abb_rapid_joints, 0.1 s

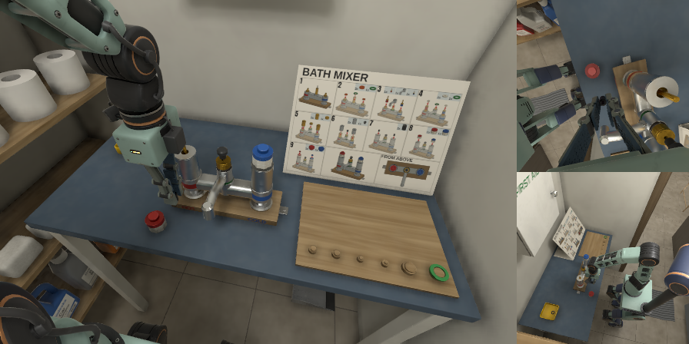R joints -52 8 -52 134 10 42 84, 351 18 130, 0 1 -100, 100 -1 0, 14. Torso joints 319. Base. Camera 62 -217 528, 69 12 -71, 19 -98 2
MoveAbsJ [-51.9,7.6,-51.7,133.9,10.0,41.8,83.6], vmax, fine, tool0;
g_MoveTo 14.4;
Set_torso [319.5];
Set_base [0.0,0.0,0.0];

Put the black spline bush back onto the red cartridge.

MoveAbsJ [-53.2,4.9,-52.4,126.0,5.6,51.4,88.1], vmax, fine, tool0;
g_MoveTo 0.0;
Set_base [-0.1,-0.1,0.0];
